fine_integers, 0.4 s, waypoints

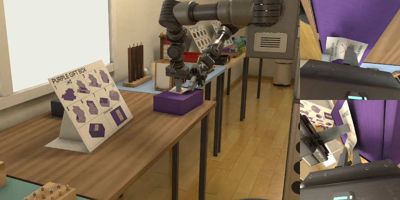R 418 -120 103, 15 87 -47, -14 -45 -88, 15. L 479 -112 90, -2 -21 -98, 98 -19 2, 0. Base. Camera -27 1624 546, 34 -90 -27, -93 -36 0
41794,-11952,10275,-20466,2371,-669,1539,47893,-11153,9020,23026,18876,-2263,0,0,0,0

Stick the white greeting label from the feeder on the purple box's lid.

39396,-14102,10571,-20474,2323,-654,1539,47932,-11127,8650,23057,18899,-2234,26,-9,0,6
